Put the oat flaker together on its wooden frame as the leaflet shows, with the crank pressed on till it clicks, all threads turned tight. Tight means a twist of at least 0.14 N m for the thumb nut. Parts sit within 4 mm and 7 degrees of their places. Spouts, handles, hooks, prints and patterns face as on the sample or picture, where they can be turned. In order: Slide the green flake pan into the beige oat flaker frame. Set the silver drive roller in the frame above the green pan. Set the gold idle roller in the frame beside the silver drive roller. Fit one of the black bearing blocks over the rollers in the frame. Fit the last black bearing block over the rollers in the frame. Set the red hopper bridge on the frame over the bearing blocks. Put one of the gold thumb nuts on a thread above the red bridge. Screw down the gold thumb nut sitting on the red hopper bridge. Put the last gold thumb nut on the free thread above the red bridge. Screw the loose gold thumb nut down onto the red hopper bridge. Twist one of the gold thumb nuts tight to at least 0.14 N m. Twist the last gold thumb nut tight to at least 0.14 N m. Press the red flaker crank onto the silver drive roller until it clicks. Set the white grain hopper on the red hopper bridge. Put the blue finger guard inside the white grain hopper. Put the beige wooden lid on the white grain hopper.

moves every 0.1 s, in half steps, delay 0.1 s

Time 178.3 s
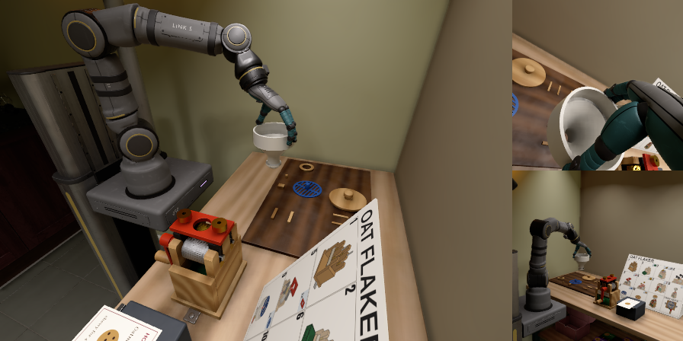C531 R510555381501600501567500425081t513485601i518593602m504591605e413502401

R416458363498544501500e457508480
R416460363498544501500e467506490
R416464363498544501500e478506497
R416468363498544501500e488502501
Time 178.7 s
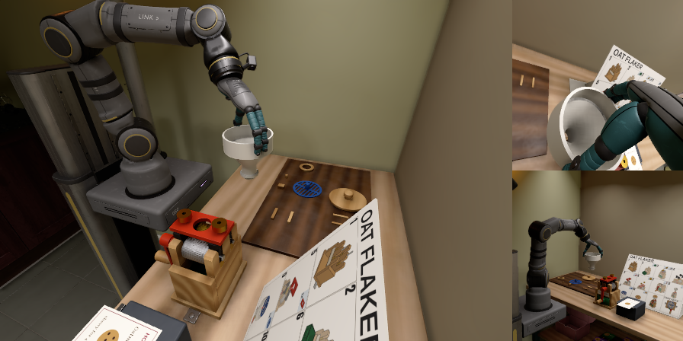C531 R495548357502600501544500410081t513485601i518593602m504591605e404503396

R422476370500542500500e501500504
R429484383500538500500e511498504
R444496404500530500500e512498503
R456506427498520501500
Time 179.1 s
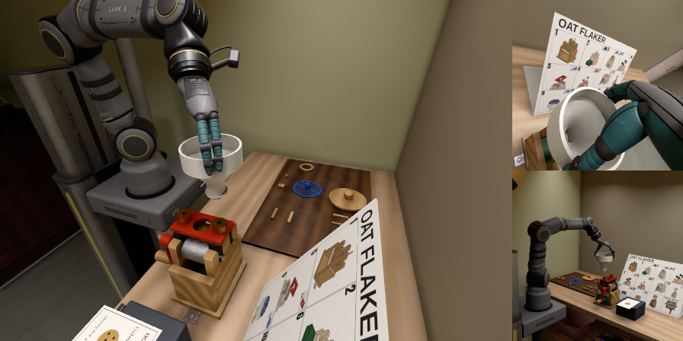C531 R481544335502600501521501402081t513485601i518593602m504591605e403504397

R473516455
R487520477
R497516492
R500508497
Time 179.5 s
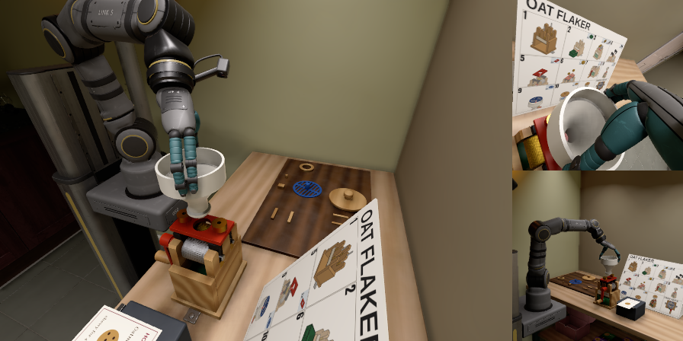C531 R477547328502600501515500401081t513485601i518593602m504591605e404503397

hold
hold
Rt499509502i499486504m500487502
hold
hold
